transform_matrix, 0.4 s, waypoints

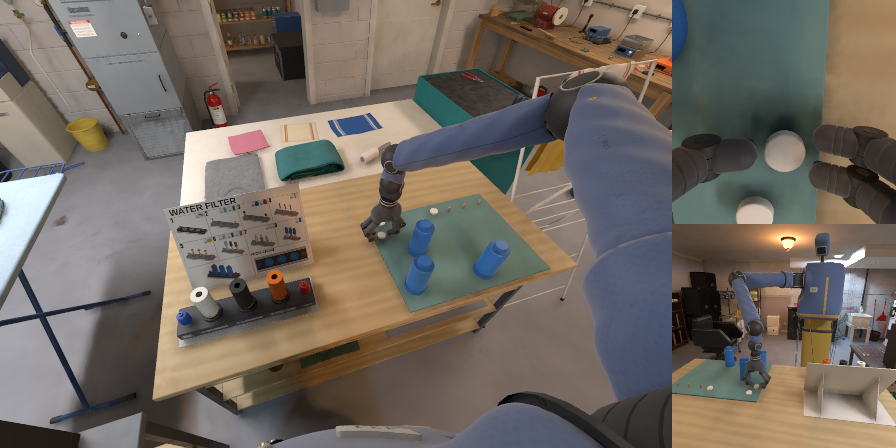R 803 -307 24, 1 0 -100, -8 100 0, 39, tips 0 -31 158, 15 30 160, -15 30 160. Head -9 48. Camera 137 -20 878, 66 -10 -75, -16 -99 0
matrix: -0.997 -0.082 0.006 0.803 -0.082 0.997 0.002 -0.307 -0.006 0.001 -1.000 0.024; gripper: 0.039; thumb: 0.000 -0.031 0.158; index: 0.015 0.030 0.160; middle: -0.015 0.030 0.160
head: -0.161 0.835

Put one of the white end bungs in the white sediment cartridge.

matrix: -0.997 -0.083 0.006 0.803 -0.083 0.997 0.002 -0.306 -0.006 0.001 -1.000 0.024; gripper: 0.029; thumb: 0.000 -0.026 0.158; index: 0.015 0.025 0.160; middle: -0.015 0.025 0.160
head: -0.160 0.833
